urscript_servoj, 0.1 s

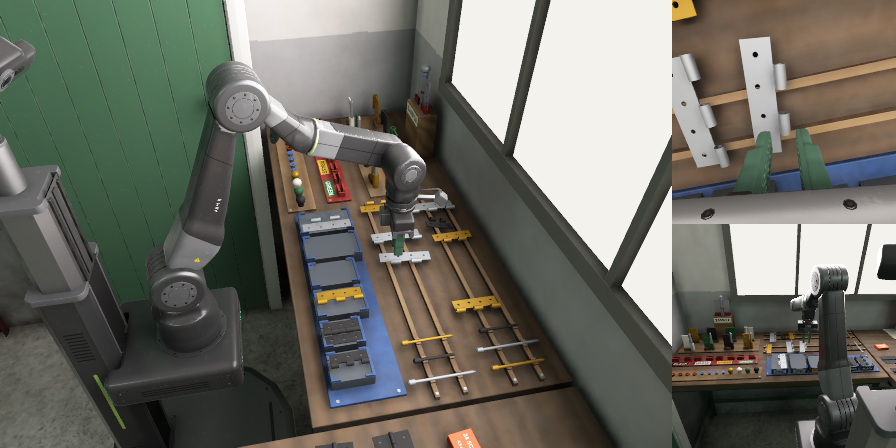R joints -10 33 80 0 67 17, 568 21 60, 0 0 -100, -12 -99 0, 21. Torso joints 359. Base. Camera 279 -835 881, 13 76 -64, 98 -18 -2
servoj([-0.1719, 0.5723, 1.3981, -0.0048, 1.1698, 0.2930])
rq_move(207)
set_torso([0.359])
set_base([0.000, 0.000, 0.0000])

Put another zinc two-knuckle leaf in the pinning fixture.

servoj([-0.1711, 0.5800, 1.4075, -0.0049, 1.1526, 0.2922])
